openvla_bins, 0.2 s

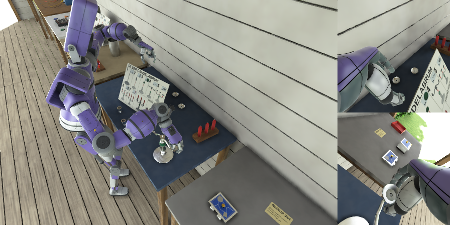R 30 175 1033, -3 72 70, 65 54 -53, 47, tips 15 15 125, 24 77 126, 6 77 125, -10 40 65. L -136 -355 1378, 7 91 42, -99 13 -11, 37, tips 15 -11 124, 15 -82 125, 6 -44 74, -10 -40 66. Base. Camera 1035, -1 -72 -70

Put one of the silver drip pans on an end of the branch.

128 131 131 128 128 128 119 128 128 128 128 128 128 128 128 128 128 128 128 128 128 128 128 128 128 98 128 128 128 128 128 128 128 128 128 128 128 128 128 128 128
